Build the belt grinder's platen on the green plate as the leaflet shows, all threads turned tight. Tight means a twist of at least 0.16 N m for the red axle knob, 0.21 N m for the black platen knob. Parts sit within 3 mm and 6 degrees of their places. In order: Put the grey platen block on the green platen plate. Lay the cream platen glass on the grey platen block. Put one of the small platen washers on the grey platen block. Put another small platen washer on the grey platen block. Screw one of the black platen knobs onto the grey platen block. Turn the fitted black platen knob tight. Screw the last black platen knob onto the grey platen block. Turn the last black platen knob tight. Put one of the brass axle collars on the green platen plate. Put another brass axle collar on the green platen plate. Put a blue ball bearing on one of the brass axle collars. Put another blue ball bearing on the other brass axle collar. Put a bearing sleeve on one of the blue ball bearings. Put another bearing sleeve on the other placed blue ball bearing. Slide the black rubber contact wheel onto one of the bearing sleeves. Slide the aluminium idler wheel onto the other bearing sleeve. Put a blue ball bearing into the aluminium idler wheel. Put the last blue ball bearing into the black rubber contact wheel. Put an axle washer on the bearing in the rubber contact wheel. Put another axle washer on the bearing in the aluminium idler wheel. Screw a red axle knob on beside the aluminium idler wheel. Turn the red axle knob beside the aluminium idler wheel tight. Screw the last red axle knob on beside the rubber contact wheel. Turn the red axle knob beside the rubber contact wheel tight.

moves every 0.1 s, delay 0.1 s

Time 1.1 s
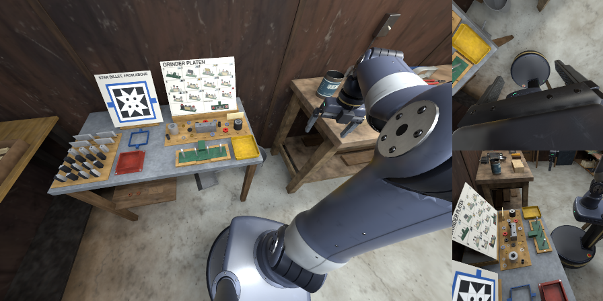C554 R591602341501600500597499478110e554526267

hold
B503503504
B509510514
R499500501 B518521527
B526530540
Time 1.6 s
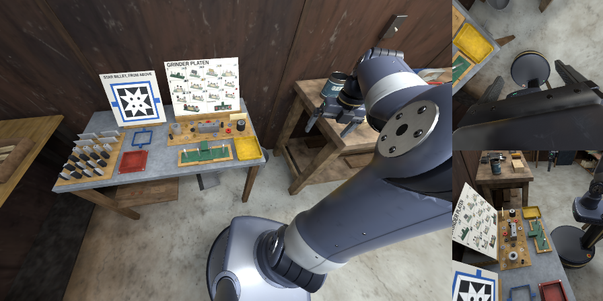C554 R591602341500600500597500478110e554526266

B532538551
B536543557
B539547561
B539547561
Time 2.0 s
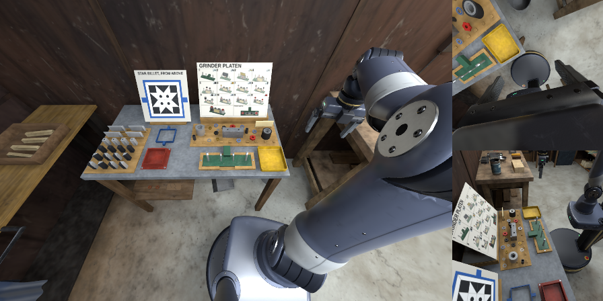C554 R591602341500600500597500478110e556526264

B536544558
B532539552
B526531542
B520523531
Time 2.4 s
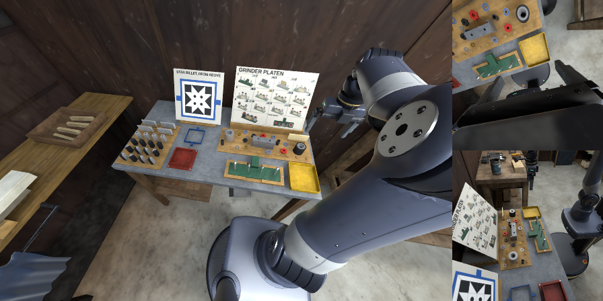C554 R591602341501600500597499478110e554526267

B512513518
hold
hold
hold
